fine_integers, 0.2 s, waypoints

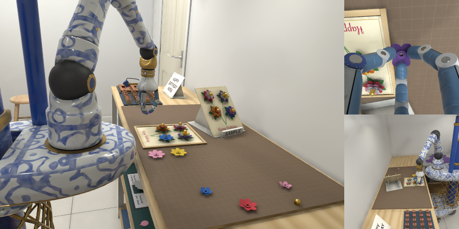R 320 329 82, 0 0 -100, 52 85 0, 20, tips 0 -18 147, 16 9 147, -16 9 147. Base. Camera 129 -652 402, 29 90 -32, 96 -28 7
32039,32886,8232,-8504,-30243,-22,2012,0,-1788,14656,1643,854,14679,-1558,858,14734,0,0,0

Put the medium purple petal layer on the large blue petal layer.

34877,24766,10232,-8266,-30317,67,548,0,-1375,14474,1060,600,14403,-872,494,14417,-1,-5,0
